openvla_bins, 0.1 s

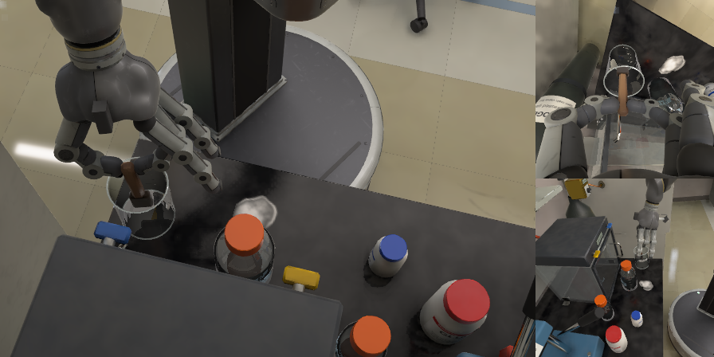R -169 -10 842, 6 69 72, 100 -10 2, 10, tips 0 -20 158, 30 99 175, 0 13 160, -30 99 175. Camera 920, 3 -41 -91

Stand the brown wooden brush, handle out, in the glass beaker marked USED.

128 131 134 128 128 128 0 128 128 128 128 128 128 128 128 128 128 128 128
